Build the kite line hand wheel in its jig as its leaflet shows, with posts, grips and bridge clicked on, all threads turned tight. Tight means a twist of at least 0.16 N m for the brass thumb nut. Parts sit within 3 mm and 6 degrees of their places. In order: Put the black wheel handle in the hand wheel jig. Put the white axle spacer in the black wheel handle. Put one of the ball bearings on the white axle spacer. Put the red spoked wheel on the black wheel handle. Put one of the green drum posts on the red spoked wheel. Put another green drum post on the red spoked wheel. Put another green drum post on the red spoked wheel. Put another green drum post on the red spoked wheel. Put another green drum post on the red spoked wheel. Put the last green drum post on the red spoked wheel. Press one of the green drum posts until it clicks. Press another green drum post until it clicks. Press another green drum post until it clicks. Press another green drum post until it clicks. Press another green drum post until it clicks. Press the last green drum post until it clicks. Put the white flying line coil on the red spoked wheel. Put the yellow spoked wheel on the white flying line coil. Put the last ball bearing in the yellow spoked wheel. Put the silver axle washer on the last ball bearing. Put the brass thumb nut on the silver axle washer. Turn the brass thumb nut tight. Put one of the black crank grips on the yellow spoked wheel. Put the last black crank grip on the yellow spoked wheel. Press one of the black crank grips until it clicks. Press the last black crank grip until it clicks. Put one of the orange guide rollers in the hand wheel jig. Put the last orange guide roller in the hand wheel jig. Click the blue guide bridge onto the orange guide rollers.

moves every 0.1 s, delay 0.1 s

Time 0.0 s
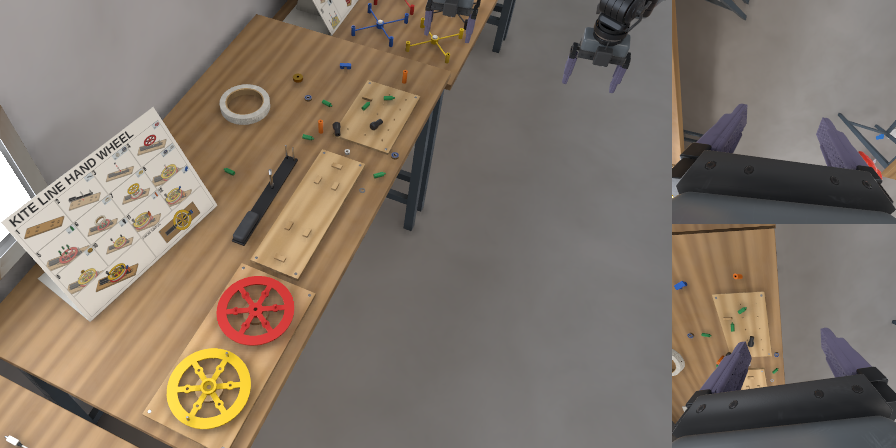C553 R572755587500600500595500470094e627711658 L646746531500600500595500470094e714704589

hold
B500497504
B502490513
B504480525
B506470538
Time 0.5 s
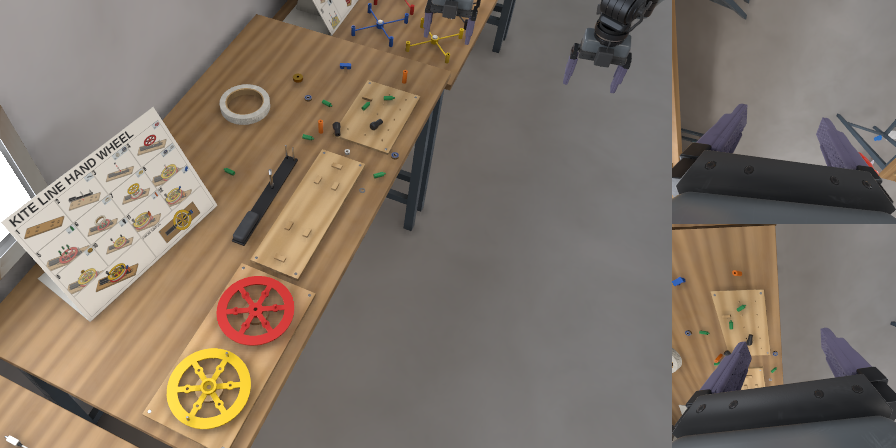C553 R570755583500600500596500473094e622711656 L646746530500600500596500473094e712704591

B507462550
B509455559
B511449566
B512445571
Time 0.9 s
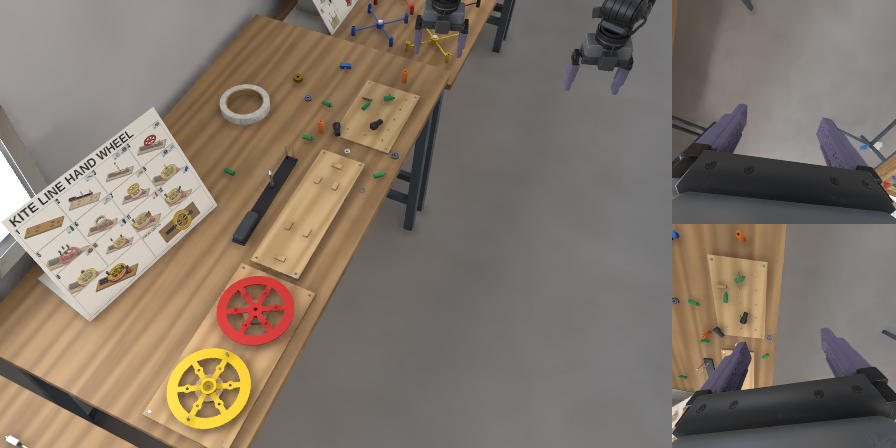C553 R562755565500600500600500491094e600711646 L646746526500600500600500491094e700704598

B512444574
B513443575
B513444573
B512447569
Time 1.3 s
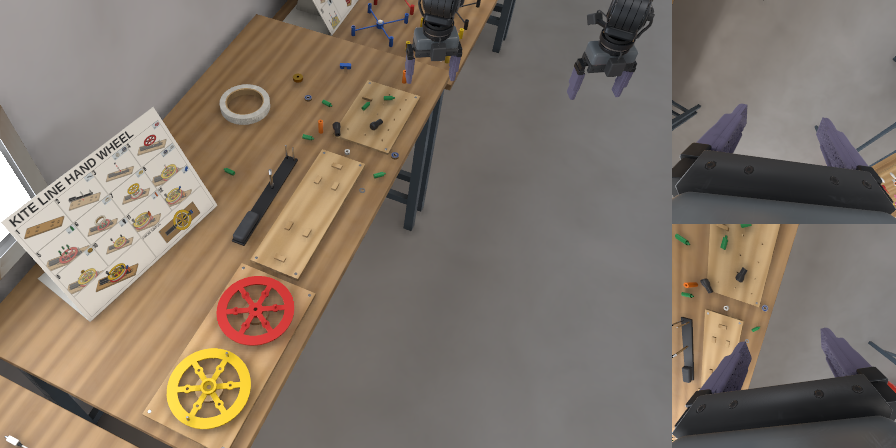C553 R556755540500600500599500514094e575711628 L647746521500600500599500513094e684704603

B510452563
B508458555
B507465546
B506475535
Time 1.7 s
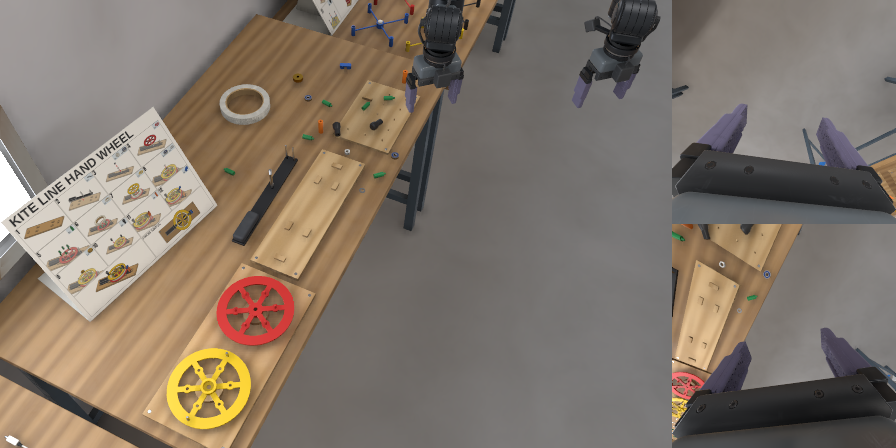C553 R556755521500600500595500530094e560711610 L648746518500600500595500530094e671704605

B505489522
B502499509
hold
hold
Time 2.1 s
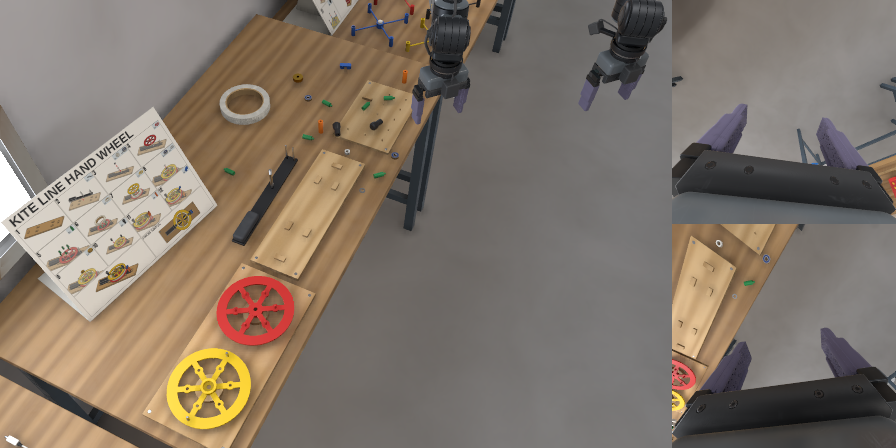C553 R559755516500600500594500534094e559711606 L651746517500600500594500534094e670704605

hold
hold
hold
hold
hold
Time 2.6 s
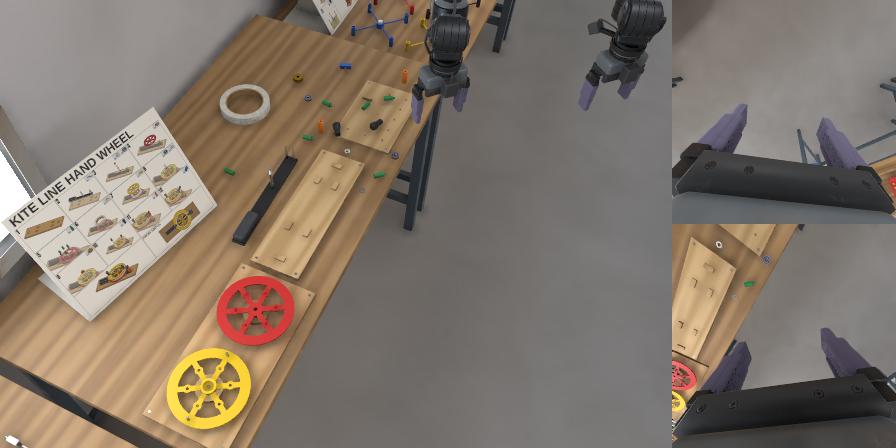C553 R558755516500600500594500534094e558711606 L651746517500600500594500534094e670704605

R500500497499499501500
R499499493498497502500
R499499487496495503500
R499498481494493504500
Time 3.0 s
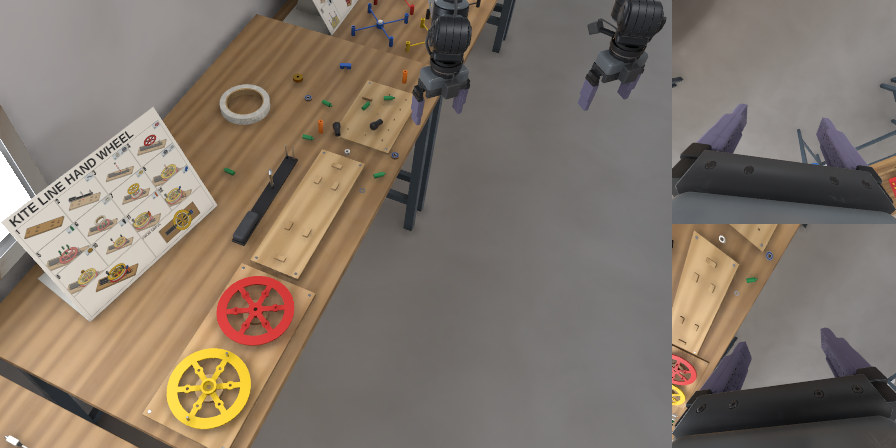C553 R558754513497600497592504538094e556711605 L651746517500600500594500534094e669704605

R499497477493491505500
R498496473492488506500
R499496468490486508500
R500495465489484509500
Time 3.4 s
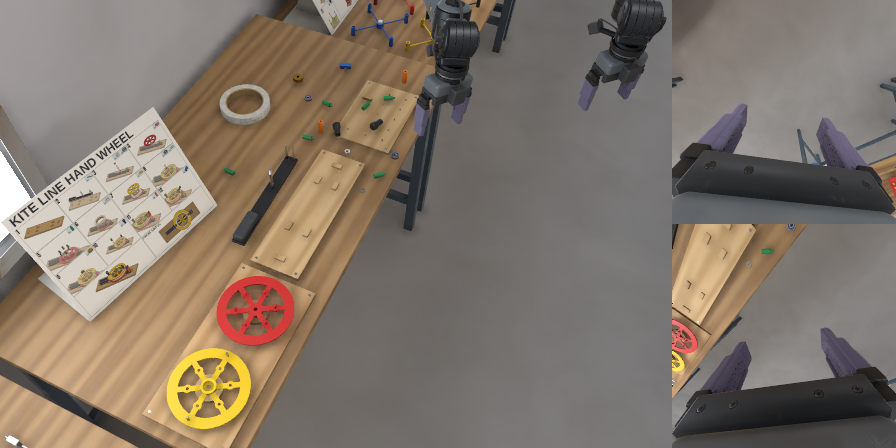C553 R557753501489598483583518552094e549711599 L651746517500600500594500534094e669704605

R501494463488483510500
R503494462488481511500
R503494462488478511500
R503494463488477512500e470488480
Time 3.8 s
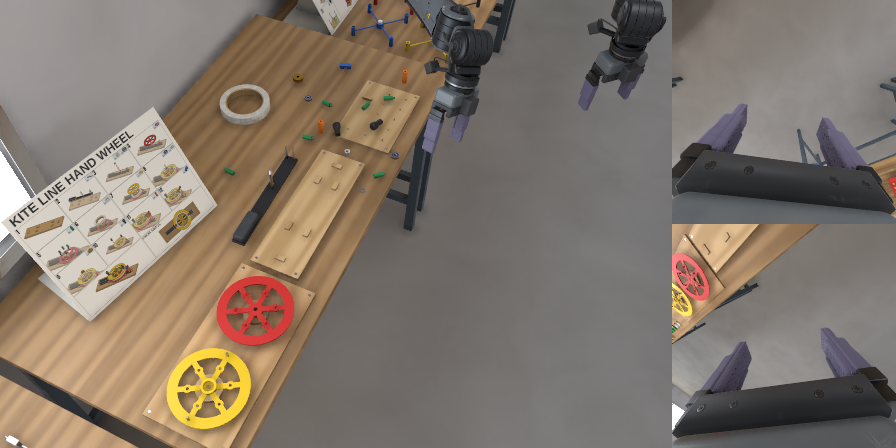C553 R558750485482591462560541569094e535707590 L651746517500600500594500534094e669704605

R503496465488476513500
R502499468489474514500
R499501471490473515500e464478477
R495504475491473515500e463473477
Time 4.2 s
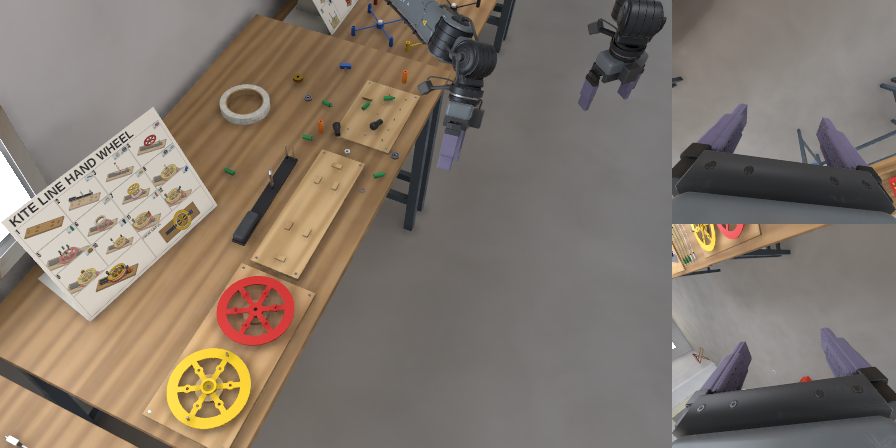C553 R559750470482579441520562576094e521699579 L651746517500600500594500534094e669704605

R490507480493473515500e464470478
R483510485495473516500e465467480
R475511489497474516500e467464481
R467512494500475517500e469461483
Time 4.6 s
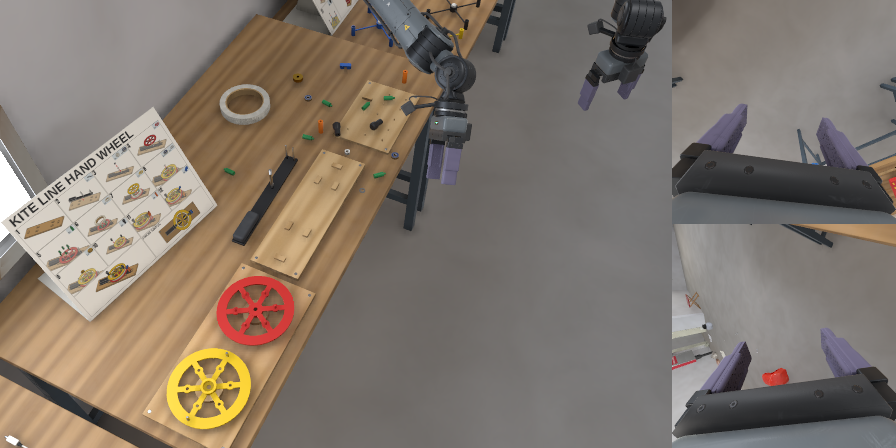C553 R552754463491570429474567570094e505685570 L651746517500600500594500534094e669704605

R458512498501477517500e471458484
R450512502503478516500e473457486
R442509505505480515500e475456489
R435504508506483515500e478455492
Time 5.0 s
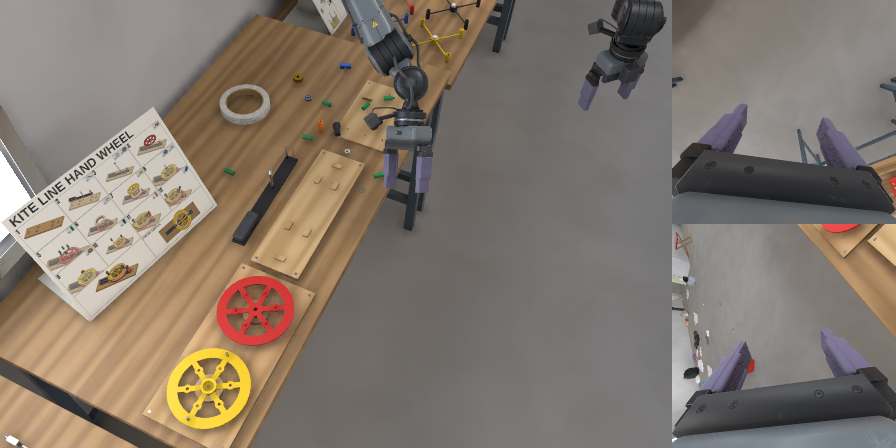C553 R530759463497571430437553557094e493666564 L651746517500600500594500534094e669704605

R429500512507485515500e481455495
R426495515508487514500e484456497
R425491517509489513500e487457499
R426485518508491512500e489460501
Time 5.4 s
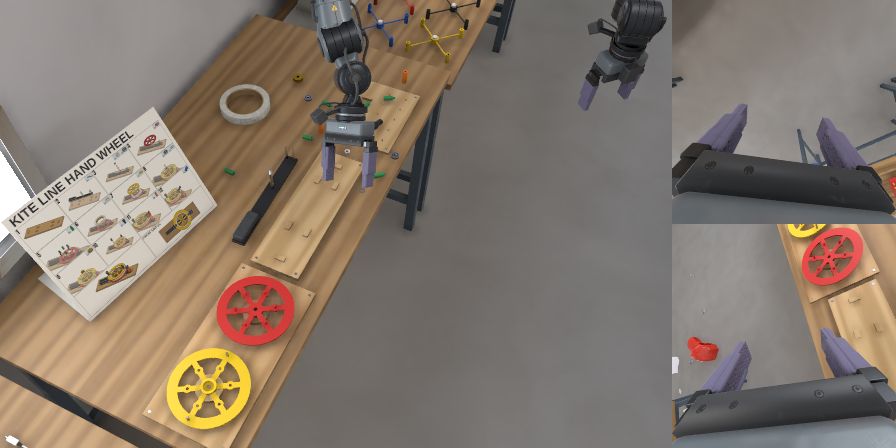C553 R498757470494578438417531547094e486646562 L651746517500600500594500534094e669704605

R429482520508493511500e491462504
R434480522508495510500
R439477521508496508500
R445477521507497507500
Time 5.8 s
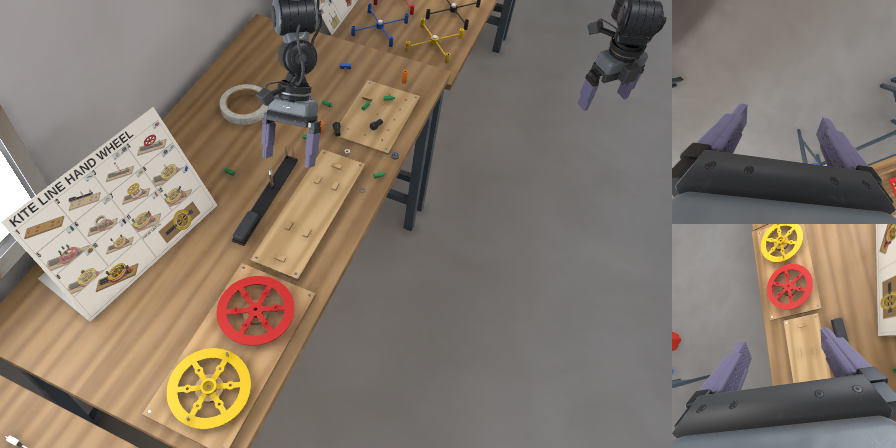C553 R468748479487584447410513542094e483631564 L651746517500600500594500534094e669704605

R453478519506498506500
R461480517505499505500e498480507
R469482514504499504500
R477487511503500503500
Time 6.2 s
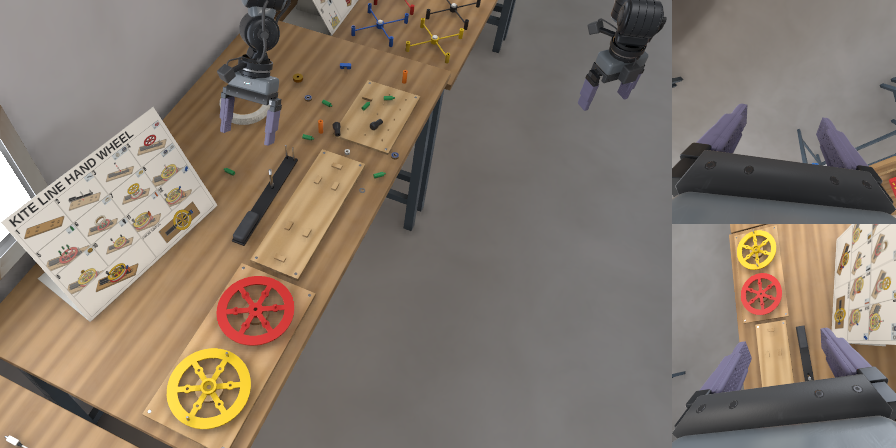C553 R450739486482586452408503540094e482622566 L651746517500600500594500534094e669704605

R485493508502500502500
R494496503
hold
hold
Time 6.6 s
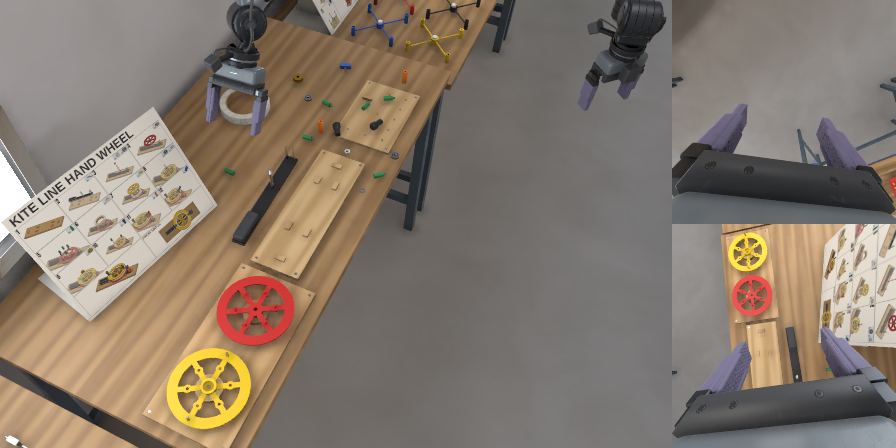C553 R446736488480587454408500540094e482619566 L651746517500600500594500534094e669704605

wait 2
R500515500500500500460
R500527501500500501460
R501520501500501501460
R499505500500501500460
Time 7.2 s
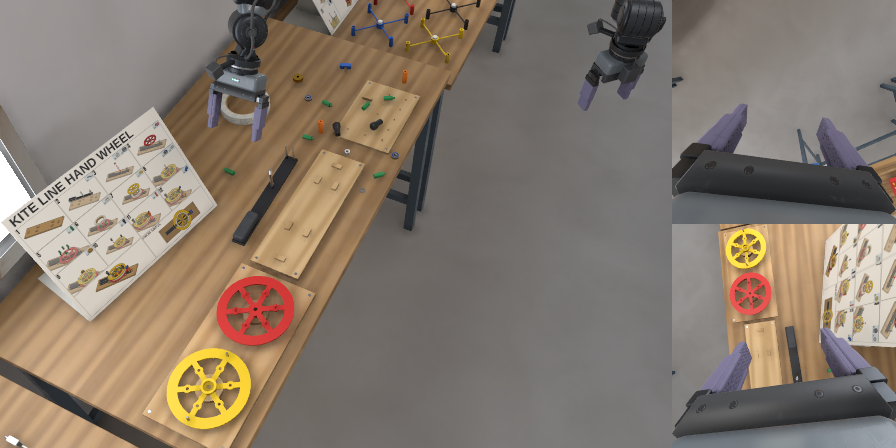C553 R447744489480587454408500540080e482626565 L651746517500600500594500534094e670704605

R499499499500500500471
hold
hold
hold
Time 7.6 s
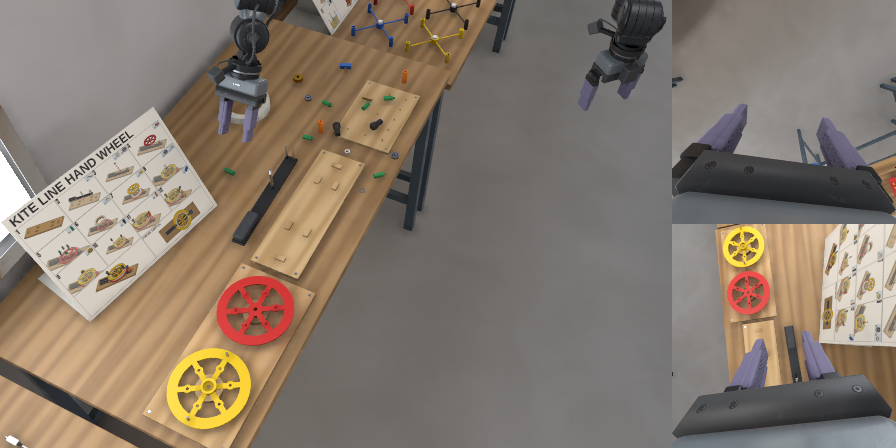C553 R446744489480587454408500540044e482626565 L651746517500600500594500534094e669704605

hold
R500501500 L500501500
R500504500e500505500 L500504500e500505500
R500509500e500509500 L500509500e500510500
R500513500e500514500 L500513500e500514500
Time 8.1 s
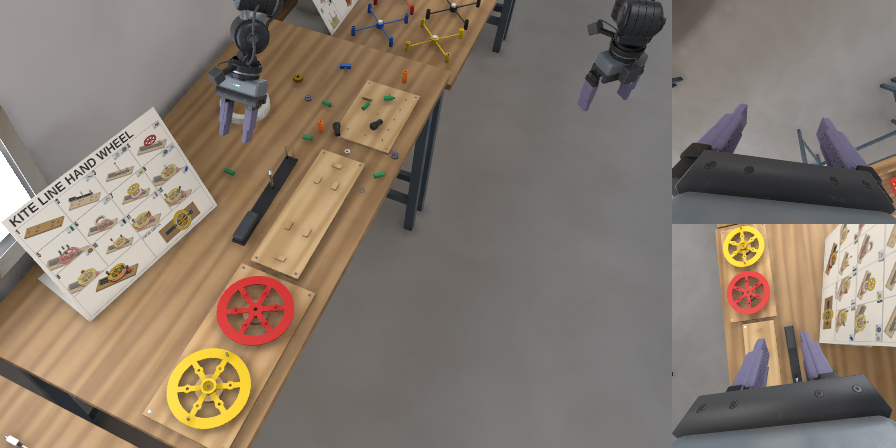C553 R446745488480586454408500540044e482628565 L651748517500600500594500534094e669706605

R500517500e500517500 L500517500e500517500
R500521500e500521500 L500521500e500520500
R500525501e500525500 L500525500e500521501
R500525500e500525499 L500525500e500521501
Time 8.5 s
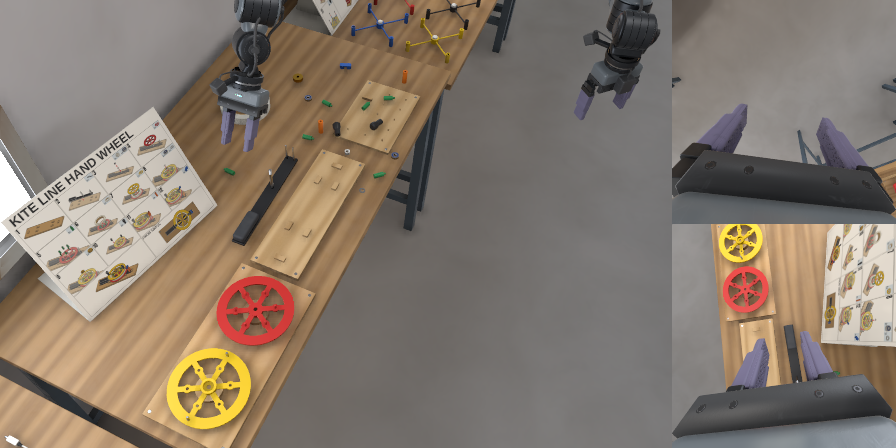C553 R446754489480587454408500540044e482638565 L651756517500600500594500534094e669714605

R500522500e500522499 L500522500e500521500
R500522500e500521500 L500521500e500521500
R500521500e500521500 L500521500e500521500
R500521500e500521500 L500521500e500521500
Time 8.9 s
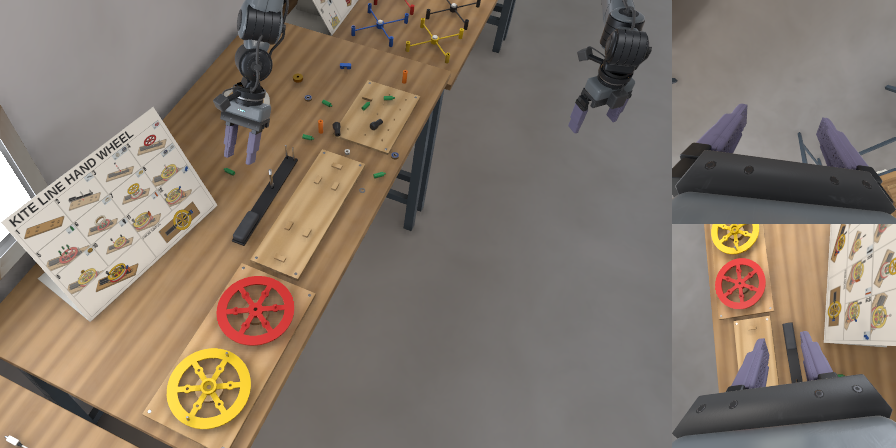C553 R446764489480587454408500540044e482647565 L651766517500600500594500534094e669724605

R500519500e500520500 L500519500e500521500
R500520500e500520500 L500520500e500521500
R500521500e500521500 L500521500e500521500
R500521500e500521500 L500520500e500521500
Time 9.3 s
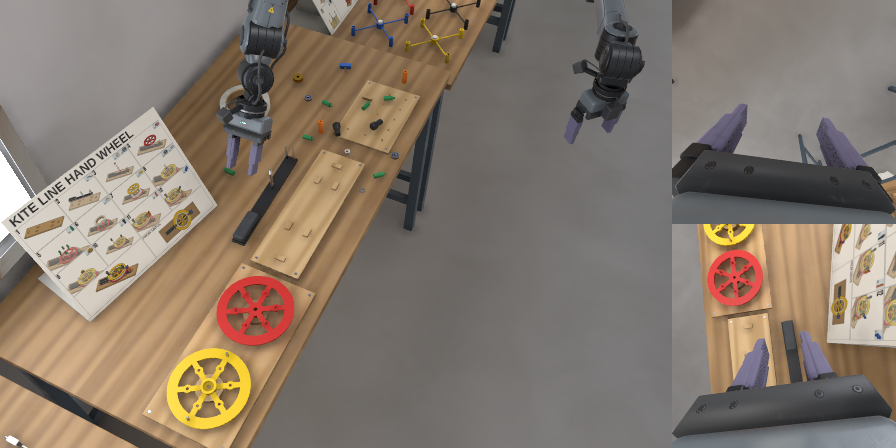C553 R446773489479587454408500540044e482657565 L651776517500600500594500534094e669733605

R500521500e500521500 L500520500e500521500
R500521500e500521500 L500521500e500521500
R500520500e500520500 L500521500e500521500
R500520500e500520500 L500520500e500521500
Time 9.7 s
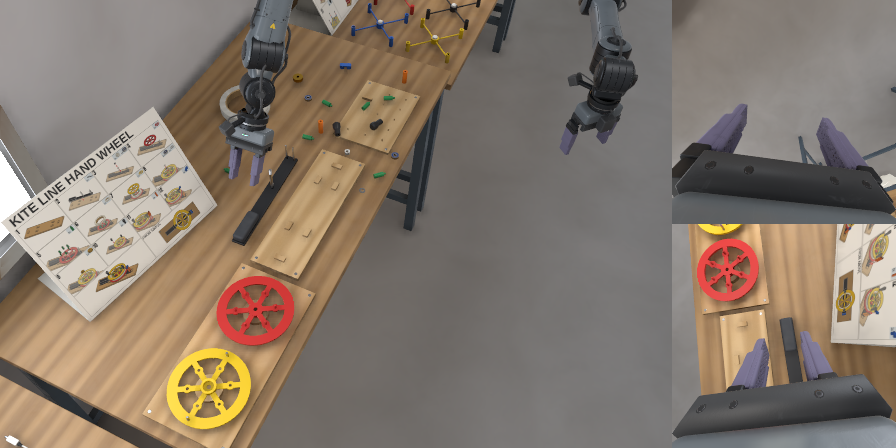C553 R446783489480587454408500540044e482666565 L651785517500600500594500534094e669742605

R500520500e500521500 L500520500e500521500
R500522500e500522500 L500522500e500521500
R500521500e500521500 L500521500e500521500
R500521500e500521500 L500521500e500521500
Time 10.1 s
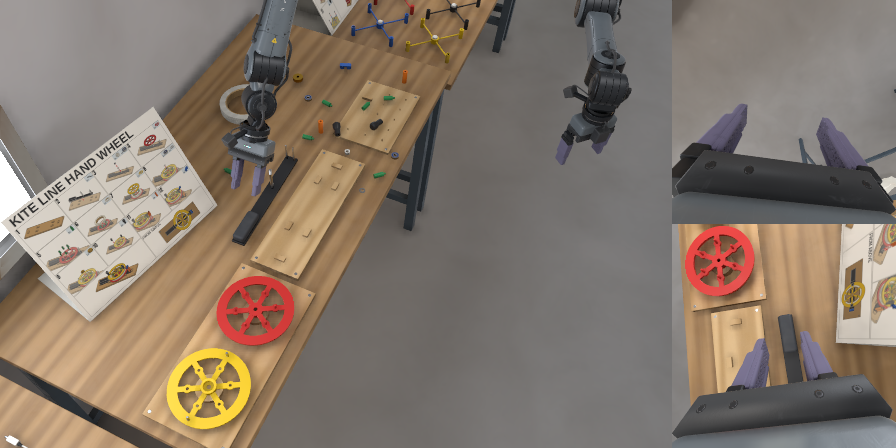C553 R446792489480587454408500540044e482675565 L651794517500600500594500534094e669752605

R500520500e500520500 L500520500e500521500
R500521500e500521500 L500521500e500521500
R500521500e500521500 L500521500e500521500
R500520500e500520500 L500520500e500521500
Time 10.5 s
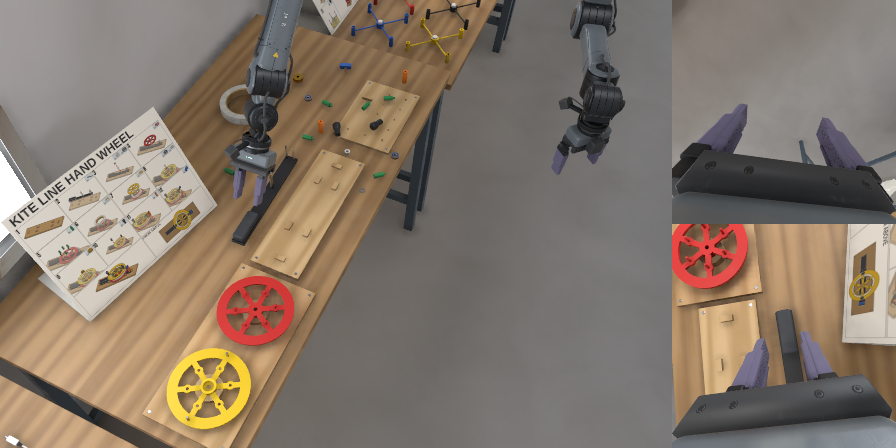C553 R446801489480587454408500540044e482685565 L651803517500600500594500534094e669761605

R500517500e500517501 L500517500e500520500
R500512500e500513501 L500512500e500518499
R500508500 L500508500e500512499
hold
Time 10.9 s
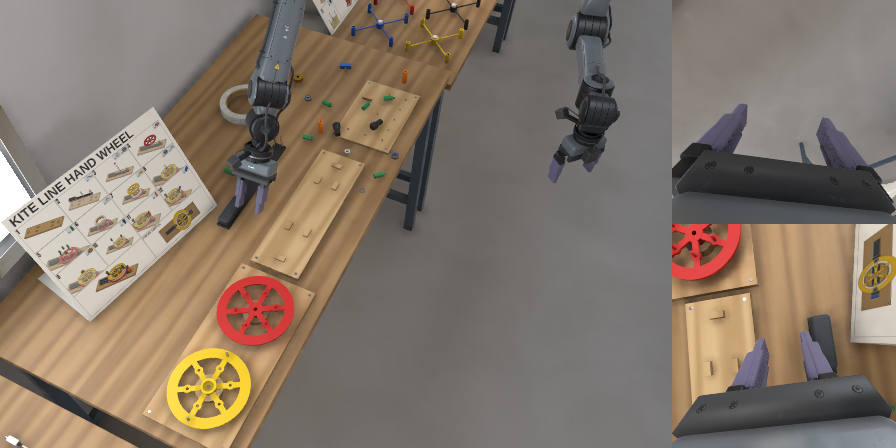C553 R446808489480586454408500540044e482690565 L651810517500600500594500534094e669768605

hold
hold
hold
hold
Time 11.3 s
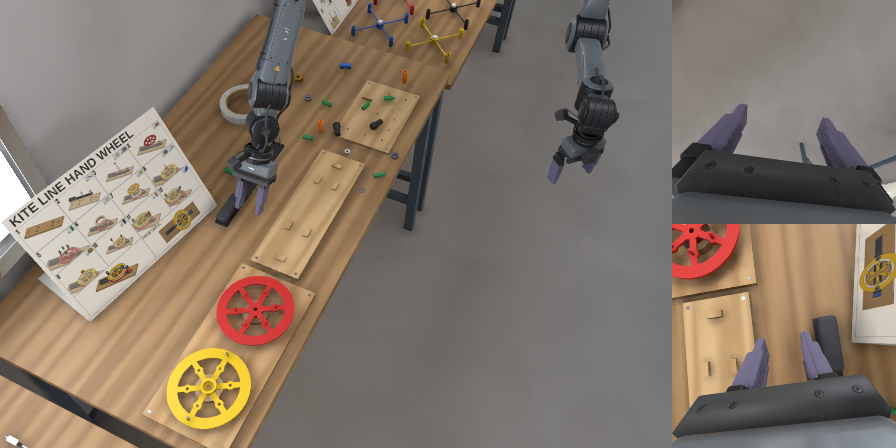C553 R446808489480587454408500540044e482691565 L651810517500600500594500534094e669768605

R493501507504500498500
R486501515508501496500
R480500522511502495500
R477500525512502494500
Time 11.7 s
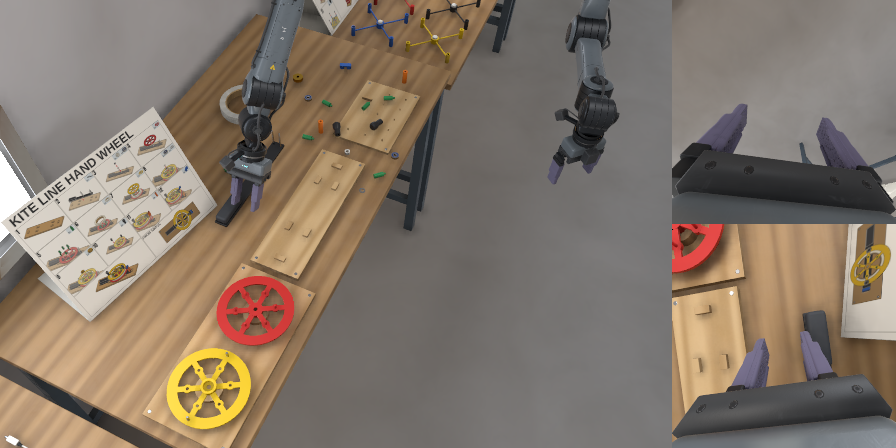C553 R441809495483592464409500541044e482691565 L651811517500600500594500534094e669768605

R480500523511502495500
R484500518509501496500
R491502510506501497500
R498503503502500499500
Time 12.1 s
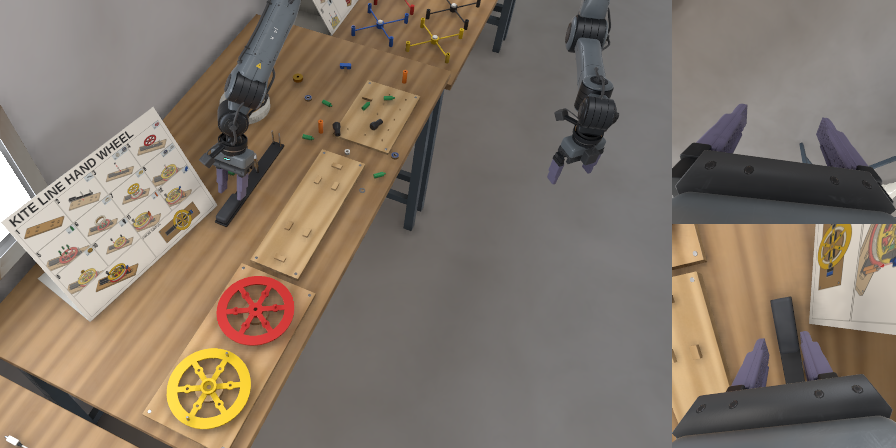C553 R434809502489597477410500543044e483695564 L651811517500600500594500534094e669768605

hold
hold
hold
R499513500
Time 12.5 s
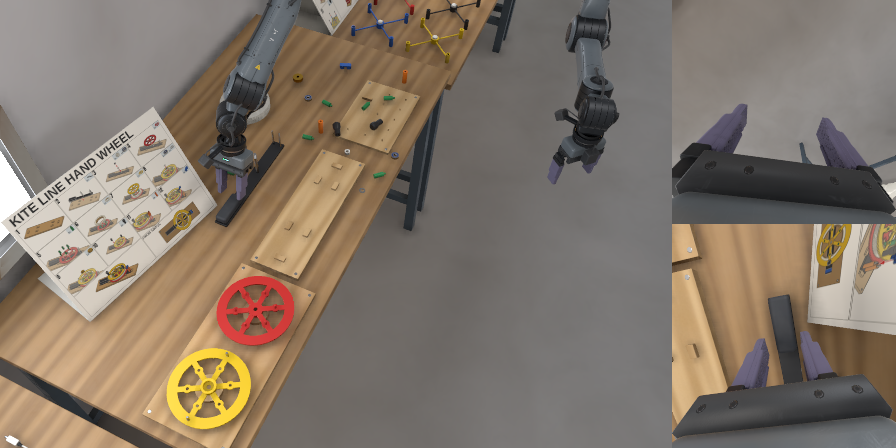C553 R434809502489597477410500543044e483695564 L651811517500600500594500534094e669768605

R499525500500501500500
R501526500
R501518500
R500509500
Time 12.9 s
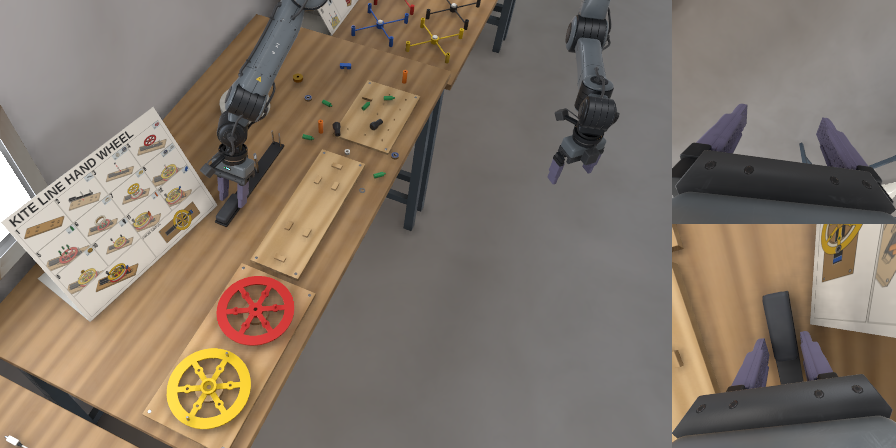C553 R434819502489597477410500544044e485705563 L651811517500600500594500534094e670768605

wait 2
R500500500500500500460
R500500500500500500460
R500500500500500500460
hold
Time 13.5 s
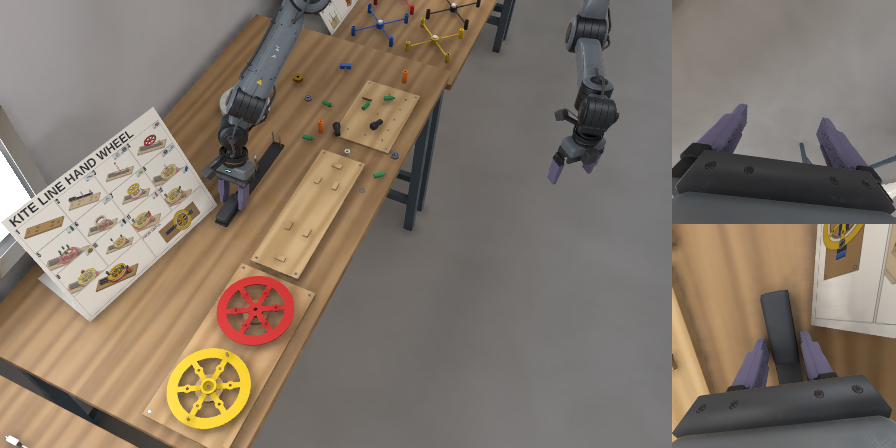C553 R434819502489597477410500544040e485706563 L651811517500600500594500534094e669768605

R500500500500500500467
hold
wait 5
R504488497
R511477492
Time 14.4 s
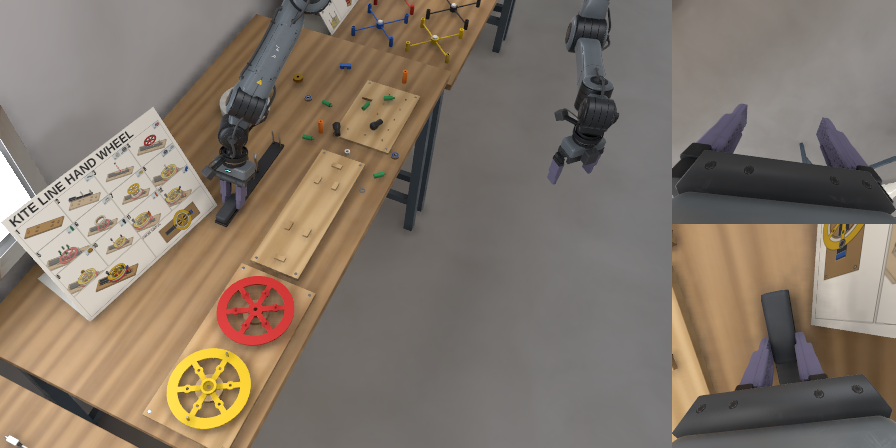C553 R434819502489597477410500544031e484703563 L651811517500600500594500534094e669768605

R525479482
R540488474
R548494471
R547496470
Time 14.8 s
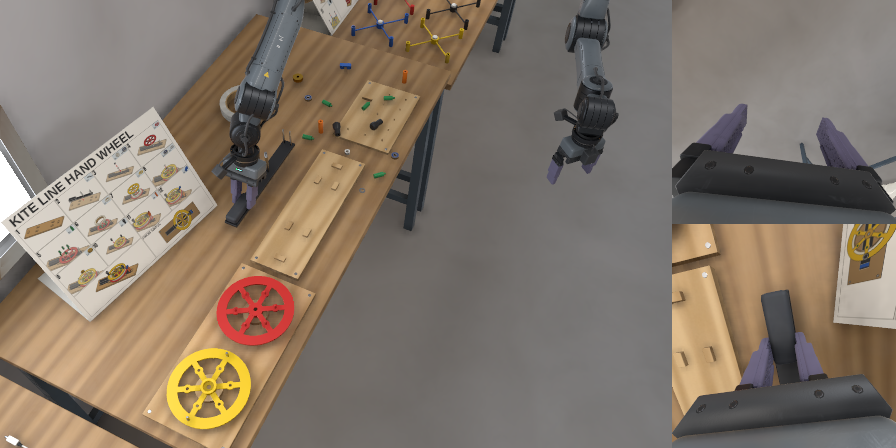C553 R447812494489597477410500544031e484698563 L651811517500600500594500534094e670768605

R546497470
R545497470
R540497474
R531498480
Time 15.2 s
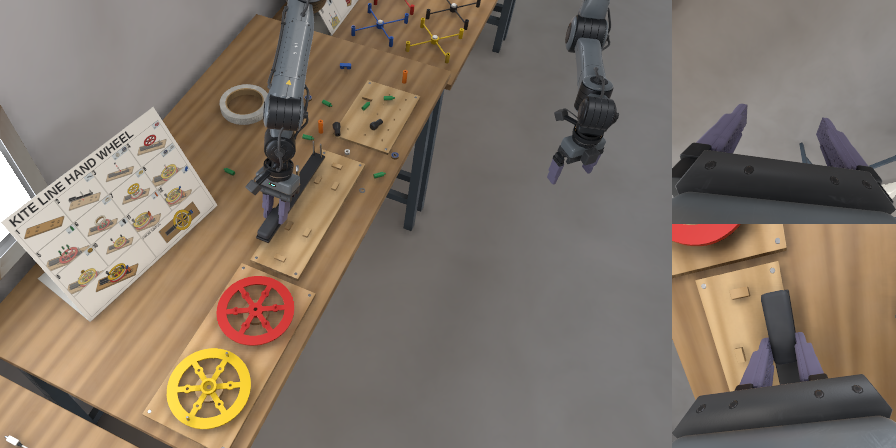C553 R467810481489597477410500544031e486704559 L651811517500600500594500534094e669768605

R516500490
R505502497
hold
hold
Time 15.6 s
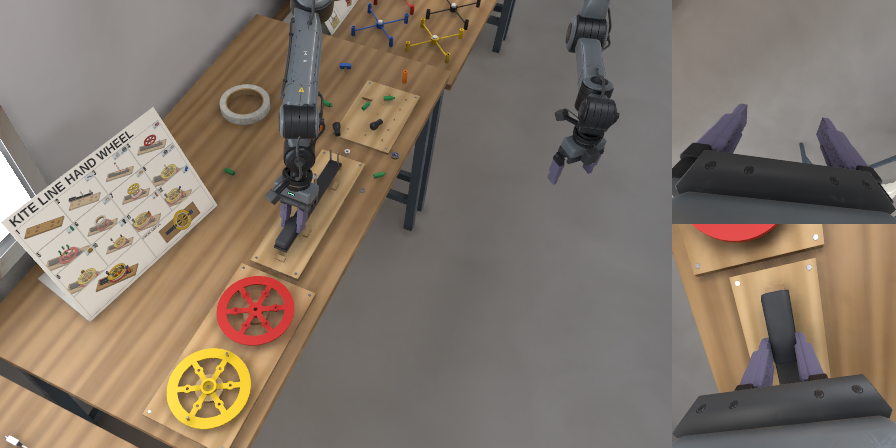C553 R474810477489597477410500544031e488706557 L651811517500600500594500534094e669768605

hold
R500503501505498507500
R501506503509498513500
R503507501508499512500
